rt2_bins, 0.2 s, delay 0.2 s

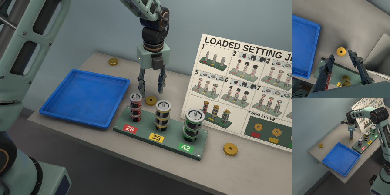R 505 -226 68, 0 -1 -100, 53 -85 1, 57. Base. Camera -133 -333 653, 70 14 -70, 22 -98 2

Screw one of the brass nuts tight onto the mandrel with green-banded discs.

0 128 128 124 128 128 128 150 128 128 128
